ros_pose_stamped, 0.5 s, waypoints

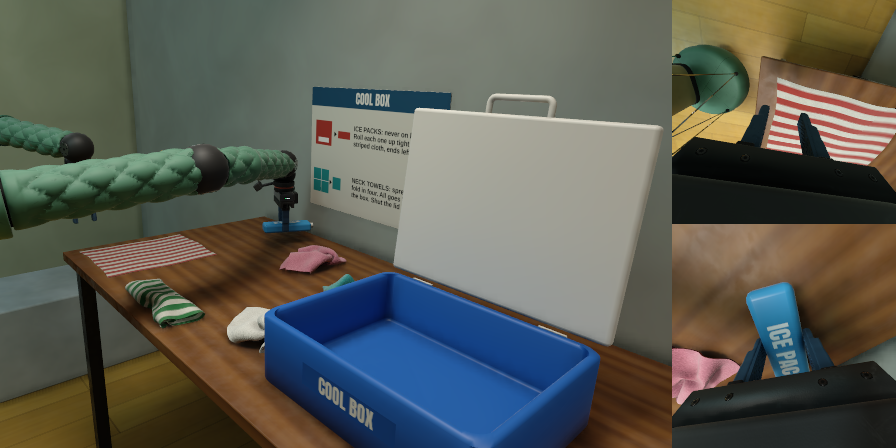R 1065 -154 58, 0 0 -100, 54 84 0, 50. L 563 178 112, 0 0 -100, 99 -16 0, 41. Camera -76 -1317 525, 74 61 -27, 64 -77 3
right_pose: {position: {x: 1.0650, y: -0.1540, z: 0.0584}, orientation: {x: -0.279, y: -0.960, z: -0.001, w: 0.001}}
right_gripper: {position: 0.0496}
left_pose: {position: {x: 0.5631, y: 0.1777, z: 0.1122}, orientation: {x: 0.761, y: 0.649, z: -0.001, w: 0.001}}
left_gripper: {position: 0.0407}

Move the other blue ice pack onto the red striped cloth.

right_pose: {position: {x: 0.9032, y: -0.0678, z: 0.0873}, orientation: {x: -0.502, y: -0.865, z: 0.001, w: -0.001}}
right_gripper: {position: 0.0401}
left_pose: {position: {x: 0.5638, y: 0.1775, z: 0.1119}, orientation: {x: 0.761, y: 0.649, z: -0.001, w: 0.000}}
